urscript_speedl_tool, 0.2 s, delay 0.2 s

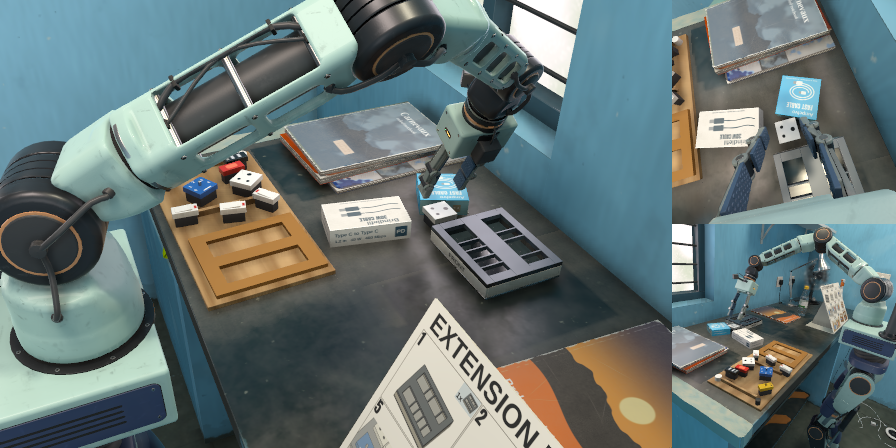R 181 612 986, -17 89 42, 92 0 38, 55. Base. Camera 705, 0 58 82, 100 0 0

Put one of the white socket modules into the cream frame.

speedl(in_tool([-0.001, 0.002, 0.006, 0.00, 0.00, 0.00]), a=5)
rq_move(153)
set_base([0.000, 0.000, 0.00])
